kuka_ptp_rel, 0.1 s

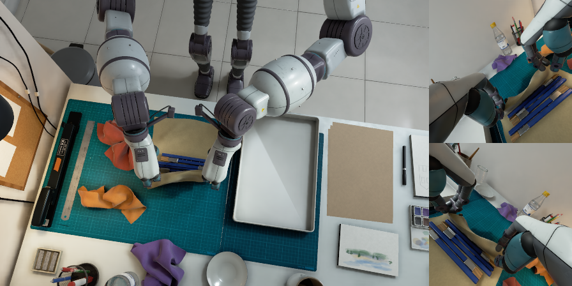R joints 38 16 -23 95 16 -76 12, 740 -128 67, -4 -2 -100, 98 20 -4, 9, tips 21 43 153, 30 73 155, 6 73 155. L joints 48 25 -46 97 18 -73 38, 727 59 70, 0 1 -100, -99 14 1, 0, tips 19 -55 151, 30 -68 154, 6 -66 153. Torso joints 530. Base. Camera 924 78 1038, -29 -3 -96, -14 99 1

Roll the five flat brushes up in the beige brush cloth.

R: PTP_REL {A1 0.61, A2 -0.22, A3 -0.29, A4 -0.70, A5 0.45, A6 -0.23, A7 -0.56}
R: GRIP(14.7)
R: SET_thumb({thumb_x -0.1, thumb_y -1.9, thumb_z -0.1})
R: SET_index({index_x 0.0, index_y 1.0, index_z 0.1})
R: SET_middle({middle_x 0.0, middle_y 1.0, middle_z 0.0})
